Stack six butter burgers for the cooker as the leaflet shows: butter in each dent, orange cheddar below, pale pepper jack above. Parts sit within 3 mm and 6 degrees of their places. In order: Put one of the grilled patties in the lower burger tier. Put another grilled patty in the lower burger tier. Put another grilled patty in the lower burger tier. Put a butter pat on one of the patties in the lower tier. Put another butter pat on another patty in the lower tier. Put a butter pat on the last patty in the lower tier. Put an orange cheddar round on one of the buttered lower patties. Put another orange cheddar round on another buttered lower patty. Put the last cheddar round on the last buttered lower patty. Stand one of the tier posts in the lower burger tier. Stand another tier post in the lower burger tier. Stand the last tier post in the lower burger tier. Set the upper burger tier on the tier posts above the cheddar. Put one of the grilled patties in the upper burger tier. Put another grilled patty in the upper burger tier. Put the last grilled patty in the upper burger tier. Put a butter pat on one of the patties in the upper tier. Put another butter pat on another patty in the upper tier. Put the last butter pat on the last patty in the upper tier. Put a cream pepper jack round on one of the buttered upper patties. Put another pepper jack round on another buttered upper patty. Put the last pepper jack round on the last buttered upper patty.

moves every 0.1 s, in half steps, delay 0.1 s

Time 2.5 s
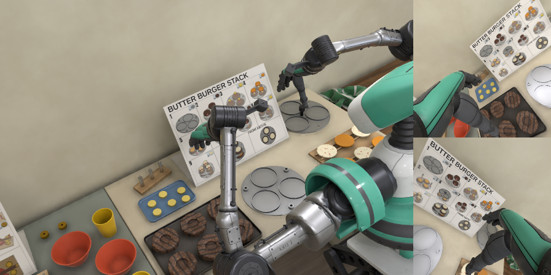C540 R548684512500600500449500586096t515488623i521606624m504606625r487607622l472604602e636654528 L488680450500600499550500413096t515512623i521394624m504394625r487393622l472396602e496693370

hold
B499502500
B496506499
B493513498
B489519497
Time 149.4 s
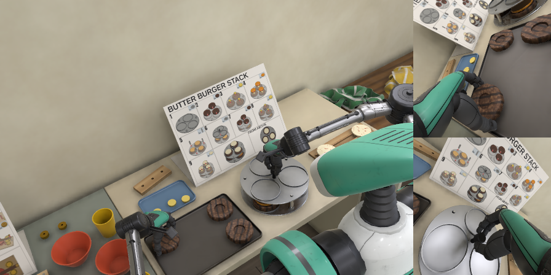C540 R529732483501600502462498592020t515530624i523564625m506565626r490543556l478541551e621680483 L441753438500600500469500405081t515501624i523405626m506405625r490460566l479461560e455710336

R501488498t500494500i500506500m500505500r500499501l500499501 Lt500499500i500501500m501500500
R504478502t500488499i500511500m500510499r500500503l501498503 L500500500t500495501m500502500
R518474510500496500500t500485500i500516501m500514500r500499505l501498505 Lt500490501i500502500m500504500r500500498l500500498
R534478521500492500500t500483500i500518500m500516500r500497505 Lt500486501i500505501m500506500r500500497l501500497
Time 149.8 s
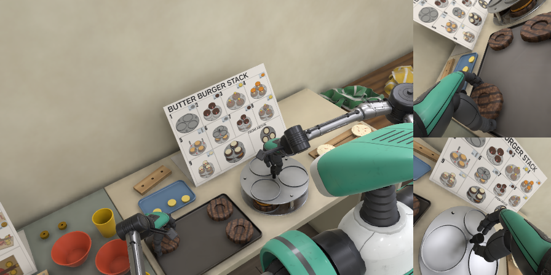C540 R529729483501600502461498592037t515521624i523573625m506573625r490543558l478540553e623679483 L441753438500600500469500405079t515500624i524405626m506406625r490460566l479461560e455710336

R562492537500488500500t500483500i501518500m500517500r500498505e584502492 Lt500488501m500506500r500500497
R584508549500486500500t500486500i500513500m500513500r500499505l500500502e608516485 Lt500488500i500506501m500507500r500500497l501499497
R598518550497484501500t500491500i500506500e620524473 Lr500500497
R602520546497482501500l500500502 L502498501r500500497l500500498
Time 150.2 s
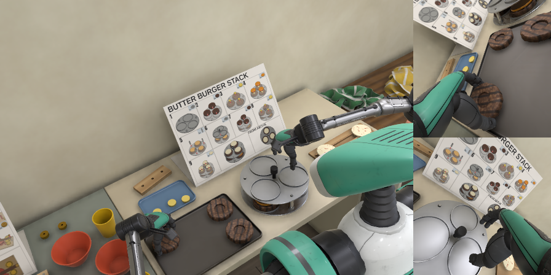C540 R543729491501600503453498588076t515502624i524594626m506593626r490540565l478539557e644681480 L441753438500600500469500405076t515498625i524406626m506407625r490460562l479460556e455711336

R605520538498482499500 L500490500r500500497l500500498
R608522533498482499500l501500502 L502480501
R607520530500482500500 L515462511500498500500r500499497l500499498
R607520530500482500500 L534452523
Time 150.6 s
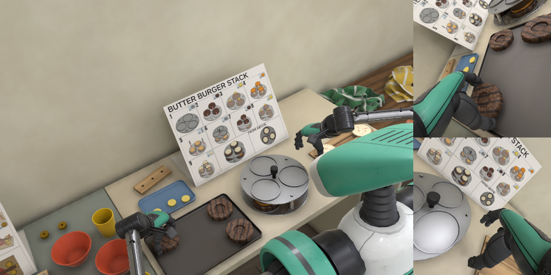C540 R568734500500600502440499580080t515499624i523594626m506594626r490540566l479539559e668688467 L442749439500600500470500405075t515497624i524407626m506407625r490460558l479460553e455710337

R609520531498482499500 L556456541500496500500
R609522529498482499500 L578468557500496500500r499499499l500499499
R609522529498482499500 L589478566500496500500
R607522528498482499500 L591482567500494500500
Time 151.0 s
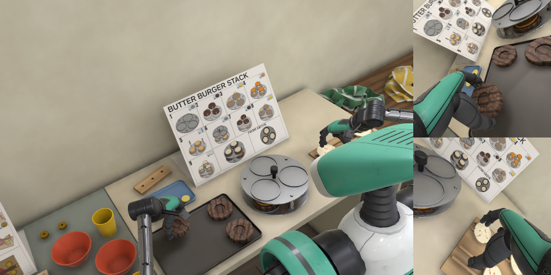C540 R588738506500600501431499573080t515499624i523594626m506594626r490540566l479539559e683693449 L455742448500600499472499404075t515497624i524407626m506407625r490459557l478459552e454716347

R602522526498482499500 L591482567500494500500i499505500r500498499
R594524525500482500500e526512450 L591482567502496501500
R568528518500488500500e516512468 L591484567502496501500
R541528511500492500500e509508484 L592484565500494500500
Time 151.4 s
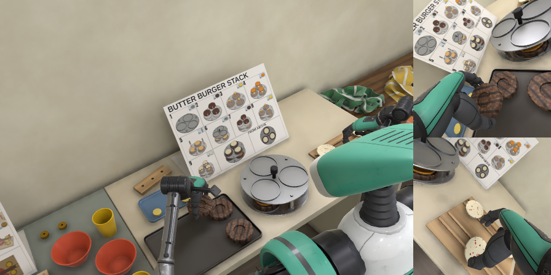C540 R609743512500600500423499564080t515499624i523594626m506594626r490540566l479539559e689695438 L474739462499600499476499403075t515497624i523407626m506407625r490457556l478459551e455724366

R518518503e502502494 L590482564501494498500
L590484564503496499500
R500500500 L590484564502496501500
L592482565500494500500
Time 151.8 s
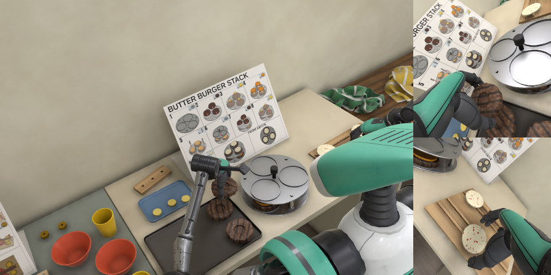C540 R612746512500600500421500562080t515499624i523594626m506594626r490540566l479539559e689696437 L495736478500600499480499402075t515497624i523407626m506407625r490457556l478459551e461726386

R500500500 L592482565500494500500
L590486564502496501500
L586490563503496499500
L580496556503496499500
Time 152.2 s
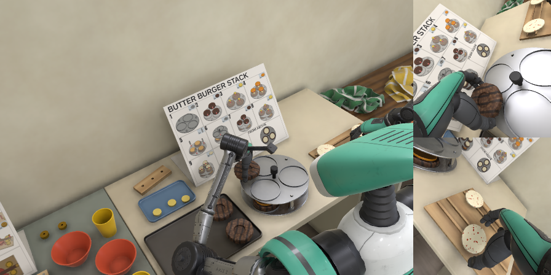C540 R612746512500600500421500562080t515499624i523594626m506594626r490540566l479539559e689696437 L514733492500600499484499401075t515497624i523407626m506407625r490457556l478459551e472725405

L557512540502496501500
L530524521
L509518508
L502506501
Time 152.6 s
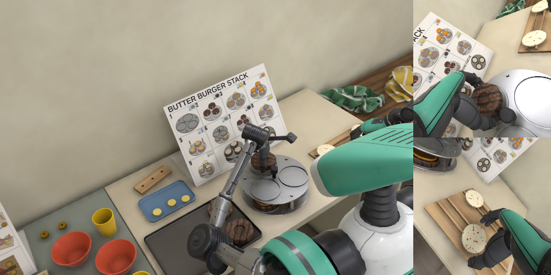C540 R612746513500600500421500562080t515499624i523594626m506594626r490540566l479539559e689696437 L522736498499600499486499401075t515497624i523407626m506407625r490457556l478459551e478725410

hold
hold
L498504499t501492501i500504501m500505500
L496508498t500497500i500501500m500502500
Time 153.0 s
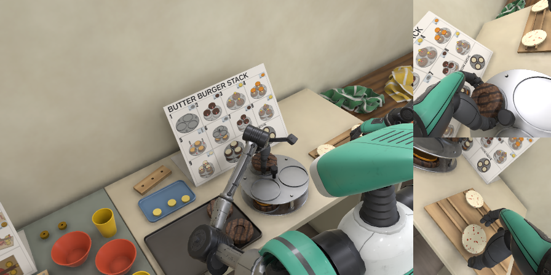C540 R612746512500600500421500562080t515499624i523594626m506594626r490540566l479539559e689696437 L522736498499600500486500401075t515497624i523407626m506407625r490457556l478459551e478725410

L496506498t500501500i500499500m500499500
Lt500501500m500498500
Lt500501500i500498500m500498500
L501496498t500502500i500498500m500498500
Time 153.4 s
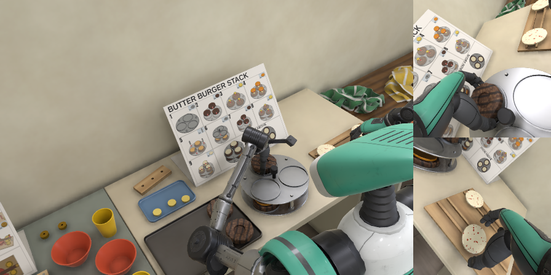C540 R612746512500600500421500562080t515499624i523594626m506594626r490540566l479539559e689696437 L522738498499600500486500401079t515499624i523405626m506405625r490457556l478459551e477726409

L501488498t500507500i500494500m500494500r500501502l500501502
L499480497500498500500t500508500i500494500m500494500r500502506l500501503
L491474492500492500500r500501504
L482474486500482500500m500498500r500503504l501501505
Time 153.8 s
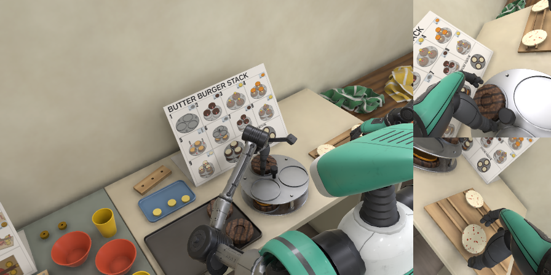C540 R612746512500600500421500562080t515499624i523594626m506594626r490540566l479539559e689696437 L521734497499600500488500401094t515508624i524398625m506399625r490459560l478460554e477725410

L473484477500472500500r500502504
L467496471500468500500l501501504
L465504470500466500500l500500502
L465506470498464499500r500500502
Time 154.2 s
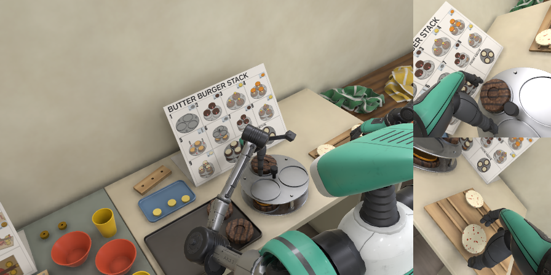C540 R612746512500600500421500562080t515499624i523594626m506594626r490540566l479539559e689696437 L516732492500600501507501400095t515508624i524398626m506398625r490461564l479461559e474725406

L467508471498464499500r500499501l500500501
L467508471500464500500r500499501
L467508471499464502500
L465506470499464502500
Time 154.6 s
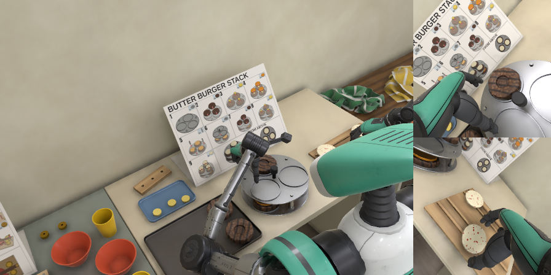C540 R612746512500600500421500562080t515499624i523594626m506594626r490540566l479539559e689696437 L509734486500600501533500406095t515508624i524398626m506398625r490460566l479461560e472728402

L467508471498464499500
L467508471498464499500
L467508471499464502500e491500485
L465508470499464502500
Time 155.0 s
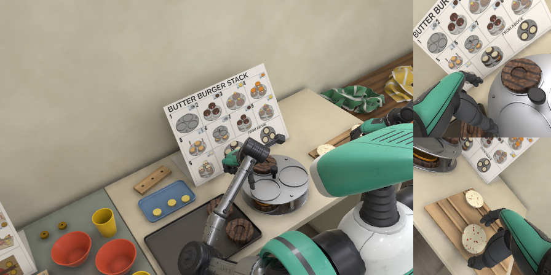C540 R612746512500600500421500562080t515499624i523594626m506594626r490540566l479539559e689696437 L501736480500600500557500418095t515508624i524398626m506398625r490460566l479461560e470729399

L468508469498464499500
L467510471498464499500e482490486
L466508472499464502500e461456484
L466508472499464502500e451434481
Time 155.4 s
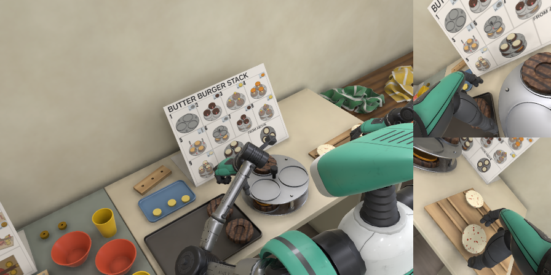C540 R612746512500600500421500562080t515499624i523594626m506594626r490540566l479539559e689695437 L494738473500600500577500436095t515508624i524398626m506398625r490460566l479461560e466725396

L467510471500466500500e456432481
L469514471498466499500e466440483
L470518474498464499500e475450487
L473524477500464500500e482458490
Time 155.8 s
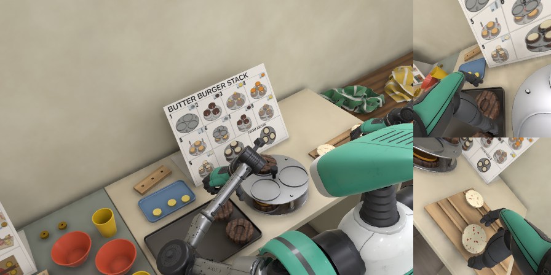C540 R612746512500600500421500562080t515499624i523594626m506594626r490540566l479539559e689696437 L487741467500600500591500458095t515508624i524398626m506398625r490460566l479461560e458712392

L481530483500470500500e492476494
L489530491500478500500e498492499
L495520496
hold
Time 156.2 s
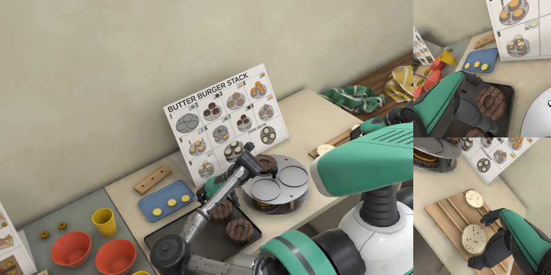C540 R612746512500600500421500562080t515499624i523594626m506594626r490540566l479539559e689695437 L483747464500600500597500477095t515508624i524398626m506398625r490460566l479461560e457710391

L500498500498500499500
L501498498
hold
hold
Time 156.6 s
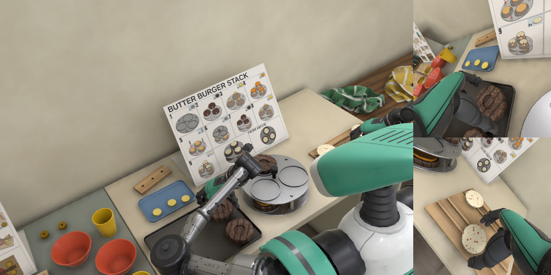C540 R612746512500600500421500562080t515499624i523594626m506594626r490540566l479539559e689695437 L483747464500600500597500477095t515508624i524398626m506398625r490460566l479461560e457710391

hold
L499510502t500496500i500504500m500505500e498498499
L499522502e497496497
L497528501t500496500i500504500m500505500e497496497
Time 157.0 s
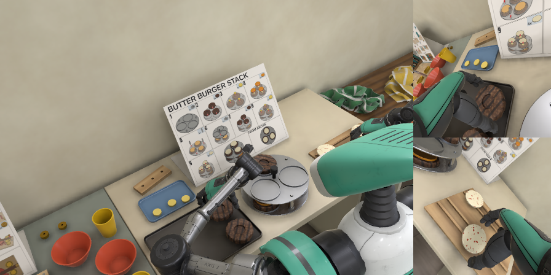C540 R612746512500600500421500562080t515499624i523594626m506594626r490540566l479539559e689696437 L483749464500600500597500477087t515504625i523402626m506402625r490460566l479461560e457709391

L498524499t500496500i500503500m500505500e499496497
L500516500t500496500i500504500m500505500e498498499
Lt500496500m500505500
Lt500501500i500503500m500499500
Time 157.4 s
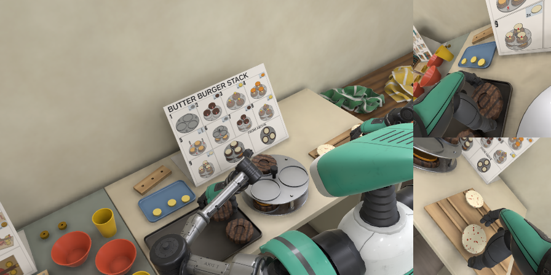C540 R612746512500600500421500562080t515499624i523594626m506594626r490540566l479539559e689696437 L483753464500600500597500477080t515501624i523406626m506406625r490460566l479461560e457709391

Lt500498500i500499500m500501500
Lt500492501i500501500m500503500r500500499l500500498
Lt500487501i500504501m500506500r500500497l501500497
Lm500507500
Li500505501r500500497l501499497
Lr500500497
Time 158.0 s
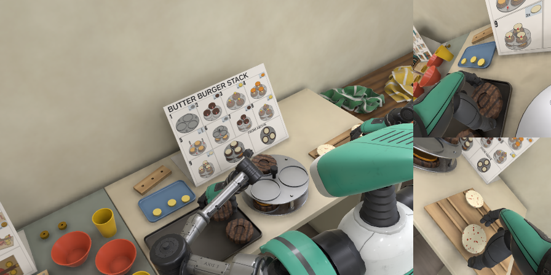C540 R612746512500600500421500562080t515499624i523594626m506594626r490540566l479539559e689696437 L483753464500600500597500477077t515499625i524406626m506407625r490460563l479461557e457709391

L500498500l500500498
L500490500r500500497l500500498
L502478501e496480500
L508458501500508500500r500499497l500499498e494456504
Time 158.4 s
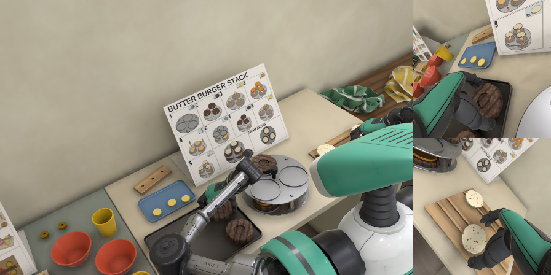C540 R612746512500600500421500562080t515499624i523594626m506594626r490540566l479539559e689696437 L483752464500600500597500477076t515498625i524407626m506407625r490460560l479460554e457707391

L520438504500518500500e493436506
L547428513500528500500e501424518
L571426522500534500500r500499499l500499498e511418531
L589434527500536500500e522418540
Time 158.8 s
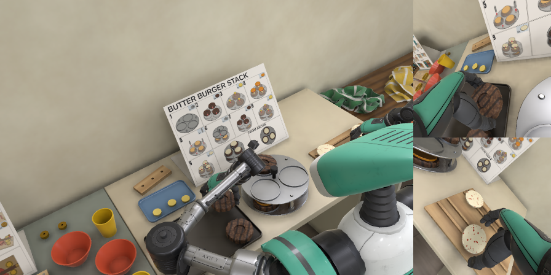C540 R612746512500600500421500562080t515499624i523594626m506594626r490540566l479539559e689695437 L490739466500600500593500463076t515498625i524407626m506407625r490459557l479459552e457692395

L595442527500536500500e532438546
L597444528500536500500r499499499e536460548
L597448526501536498500e539472547
L597448528501536498500
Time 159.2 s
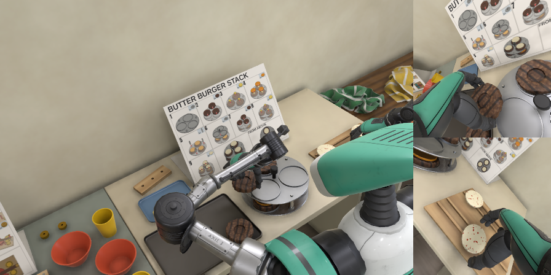C540 R612746512500600500421500562080t515499624i523594626m506594626r490540566l479539559e689695437 L510727472499600500580500440076t515498625i524407626m506407625r490458556l478458551e465682405

L597446528500536500500
L599448529500538500500
L597456528501538498500
L587496524501536498500e539492532
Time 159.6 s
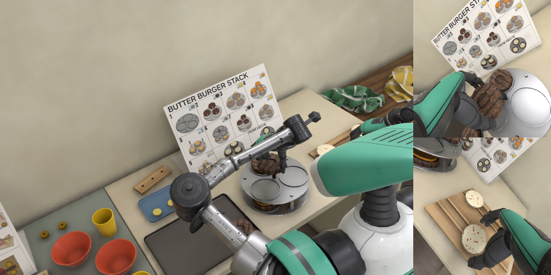C540 R612746512500600500421500562080t515499624i523594626m506594626r490540566l479539559e689695437 L531716479499600499561500420076t515498625i524407626m506407625r490458556l478458551e475677415

L572542520503536499500
L545578513503534499500
L521592507501532498500
L506580502501524498500e483554495
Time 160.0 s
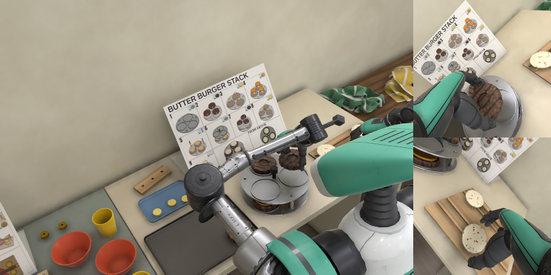C540 R612746512500600500421500562080t515499624i523594626m506594626r490540566l479539559e689696437 L544726482500600500538500408076t515498625i524407626m506407625r490458556l478458551e478683419

L500556500501514498500
L499530497
L499510497500502500500
Lt501490501i499504500r500499500
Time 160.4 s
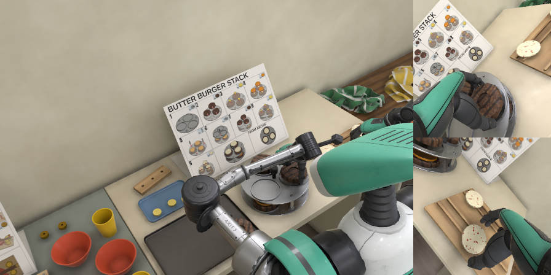C540 R612746512500600500421500562080t515499624i523594626m506594626r490540566l479539559e689695437 L545736482500600500529500404076t515498625i524407626m506407625r490458556l478458551e476688418

hold
hold
hold
L499504502t500495500i500502500m500503500
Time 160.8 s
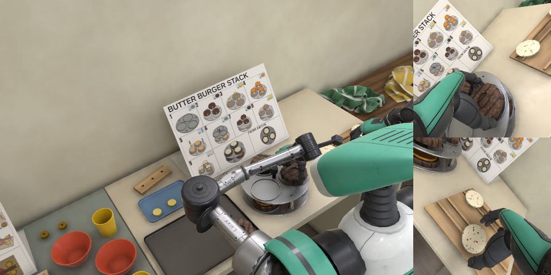C540 R612746512500600500421500562080t515499624i523594626m506594626r490540566l479539559e689695437 L544736482500600500529500404076t516498625i523407626m506407625r490457556l478458551e476688418

L497510503t499500500i501500500m501500500
Lt500501500i500499500m500499500
L497500501t500501500i500498500m500498500
Lt500502500i499498500m500498500
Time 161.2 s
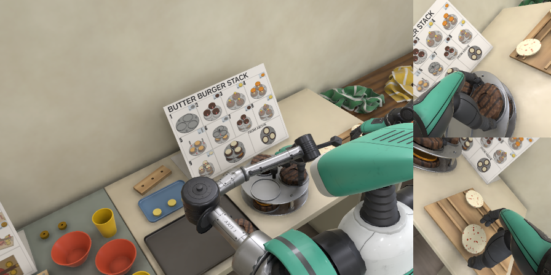C540 R612746512500600500421500562080t515499624i523594626m506594626r490540566l479539559e689695437 L544738483500600500529500404079t515500625i524406626m507406625r490457556l478458551e476689418

L500496500t500506500i500494500m500493500r500502502l500501502
L500490500t500507500i500494500m500493500r500502504l500501503
L499478497r500503504l501502506
L492468494500494500500r500501506l500500504
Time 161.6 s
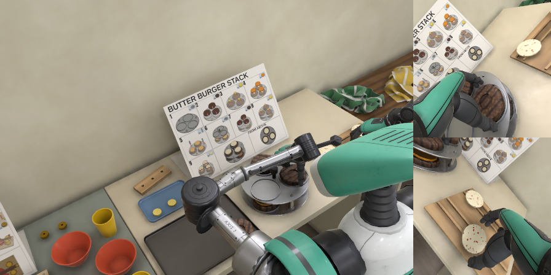C540 R612746512500600500421500562080t515499624i523594626m506594626r490540566l479539559e689695437 L544736483500600500529500404092t515506625i523399626m507399626r490459559l478459553e476688418

L480464491500486500500t500501500l500500502
L456476481500476500500r500499503l500500502
L436490473500468500500r500500502e469490471
L426506469500464500500i500499500r500500502
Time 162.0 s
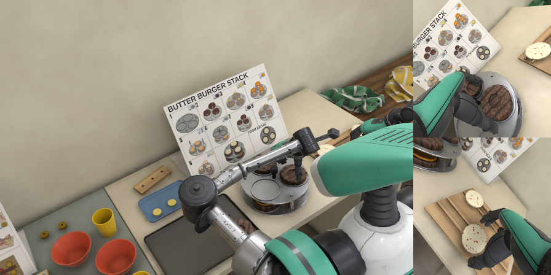C540 R612746512500600500421500562080t515499624i523594626m506594626r490540566l479539559e689695437 L537730480500600500541500409094t515508624i523399626m507399625r490460564l478460557e472686414

L427516467500462500500l501500501
L431520464499464502500
L433520458497464501500l500500501
L436520451498464499500l500501501e472508464
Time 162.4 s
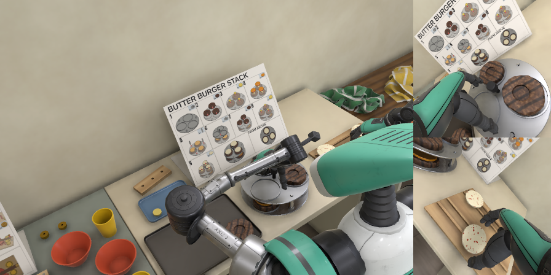C540 R612746512500600500421500562080t515499624i523594626m506594626r490540566l479539559e689695437 L521734472501600500567500425094t515508624i523398626m506399625r490460566l479460559e465688407

L440520446500464500500e473502462
L446520442499464502500e476488464
L450518439499464502500e481472464
L453520437497464501500e482464462
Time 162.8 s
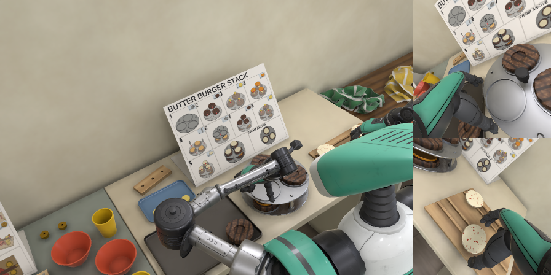C540 R612746512500600500421500562080t515499624i523594626m506594626r490540566l479539559e689696437 L510738461500600501582500443094t515508624i523398626m506399625r490460566l478461559e459686398

L457520434498464499500e484464461
L457522434498464499500e490466463
L459526439497464501500e490470467
L469528454499472502500e494474478
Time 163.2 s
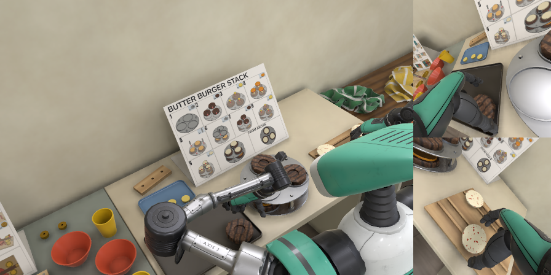C540 R612746512500600500421500562080t515499624i523594626m506594626r490540566l479539559e689696437 L501742447500600501594500466094t515508624i523398626m506399625r490460566l478461559e456679390

L482528471500482500500e497492488
L493518486
L498508495497498501500
hold
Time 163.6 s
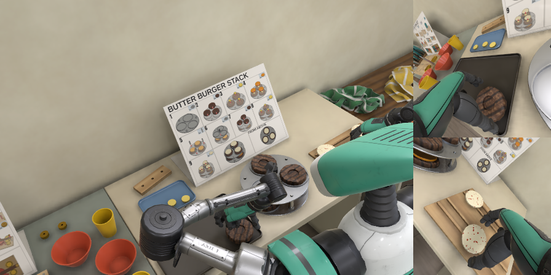C540 R612746512500600500421500562080t515499624i523594626m506594626r490540566l479539559e689695437 L497747442500600501597500477094t515508624i523398626m506399625r490460566l478461559e455678388

hold
hold
hold
L501510498t500496500i500502500m500505500
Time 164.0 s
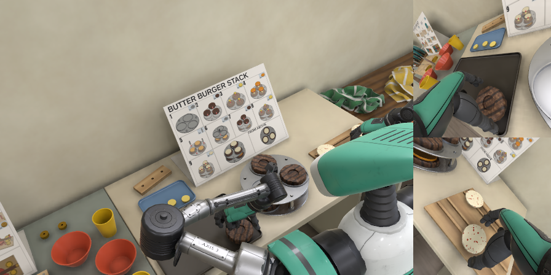C540 R612746512500600500421500562080t515499624i523594626m506594626r490540566l479539559e689695437 L497747442500600500597500477094t515508624i523398626m506399625r490460566l478461559e456678388

L503522499i500502500
L503528499t499496500m500505500
L501526498t499496500m500505500
L500516500t500496500m500505500
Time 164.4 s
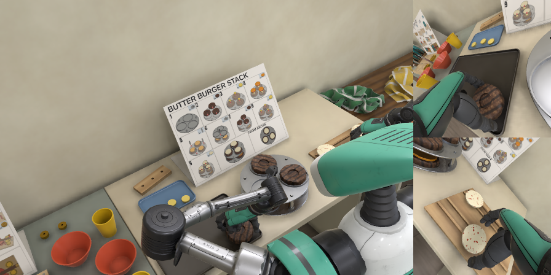C540 R612746512500600500421500562080t515499624i523594626m506594626r490540566l479539559e689695437 L498752442500600500597500477083t515502625i523404627m506405625r490460566l478461559e456681390

Lt500496500i501492498m500505500
Lt500499500i501493498m500501500
Lt500494501i500497499m500503500r500500499l501500499
Lt501490501i500503501m500505500r500500497l501500497
